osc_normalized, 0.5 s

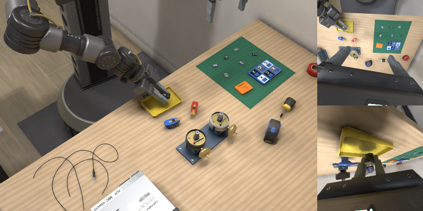R 604 14 42, 47 54 -70, -75 66 0, 23. L 615 209 343, 0 0 -100, 0 100 0, 110. Camera 1250 -421 1001, -51 33 -79, 51 86 3

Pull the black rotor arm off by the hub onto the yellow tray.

[0.001, -0.004, -0.100, -0.002, 0.002, 0.013, 1.00, 0.000, 0.000, 0.000, 0.000, 0.000, 0.000, -1.00]
